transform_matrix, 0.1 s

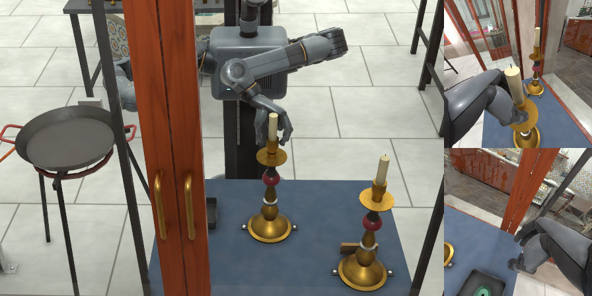R 654 -227 265, 3 25 -97, 100 -9 1, 40, tips 17 18 124, 26 75 125, 6 75 125, -13 41 67. L 630 53 356, 47 0 -88, 0 -100 0, 40, tips 17 -18 124, 26 -75 125, 6 -75 125, -13 -40 66. Base. Camera 1890 -47 1314, -79 -3 -61, -1 100 -3
right matrix: 0.085 0.996 0.034 0.654 0.963 -0.091 0.254 -0.227 0.256 0.011 -0.966 0.265; gripper: 0.040; thumb: 0.017 0.018 0.124; index: 0.026 0.075 0.125; middle: 0.006 0.075 0.125; ring: -0.013 0.041 0.067
left matrix: 0.880 -0.001 0.474 0.630 0.001 -1.000 -0.005 0.053 0.474 0.005 -0.880 0.356; gripper: 0.040; thumb: 0.017 -0.018 0.124; index: 0.026 -0.075 0.125; middle: 0.006 -0.075 0.125; ring: -0.013 -0.040 0.066
base: 0.000 0.000 0.000

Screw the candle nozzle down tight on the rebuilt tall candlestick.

right matrix: 0.087 0.996 0.034 0.654 0.962 -0.093 0.256 -0.228 0.258 0.010 -0.966 0.265; index: 0.026 0.076 0.125; middle: 0.006 0.076 0.125; ring: -0.013 0.041 0.066
left matrix: 0.880 -0.010 0.474 0.630 -0.007 -1.000 -0.009 0.053 0.474 0.005 -0.880 0.356; gripper: 0.039; thumb: 0.017 -0.019 0.124; index: 0.026 -0.074 0.125; middle: 0.006 -0.074 0.125
